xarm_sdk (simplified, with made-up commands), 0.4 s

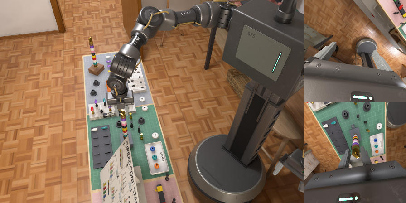R 655 -279 238, 0 0 -100, -85 52 0, 31. L 484 402 402, 0 0 -100, 0 -100 0, 110. Camera 1032 405 1160, -42 -52 -74, -78 63 0
right.set_servo_cartesian([655.4, -279.0, 237.8, -179.9, 0.1, -121.4])
right.set_gripper_position(240)
left.set_servo_cartesian([484.0, 402.0, 402.4, -179.9, 0.0, -0.1])
left.set_gripper_position(850)

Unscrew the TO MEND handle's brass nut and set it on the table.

right.set_servo_cartesian([655.3, -278.6, 234.9, -179.9, 0.0, -174.6])
left.set_servo_cartesian([484.1, 402.1, 402.5, -180.0, 0.0, -0.1])
